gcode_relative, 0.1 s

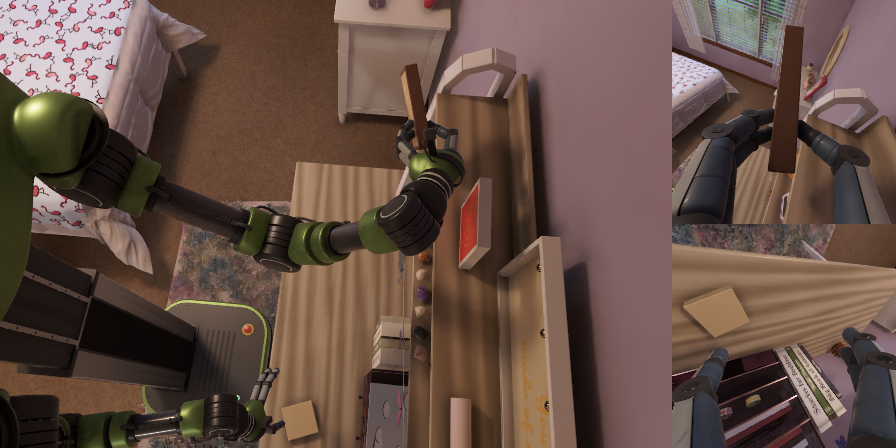R 384 -126 196, 32 48 -82, -24 88 42, 126, tips 0 -72 146, 12 71 147, -12 71 147. L 652 355 767, -18 90 -41, 95 26 14, 16, tips 0 17 144, 12 -16 146, -12 -16 146. Camera 540 -133 1539, -3 35 -94, 100 9 0

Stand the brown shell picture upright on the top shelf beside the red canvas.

T1 G91 G1 X-0.5 Y-10.3 Z-10.7 A-2.8 B-0.6 C0.3 S125.9
T2 G91 G1 X10.6 Y0.1 Z1.5 A-3.6 B0.2 C-2.0 S0.9
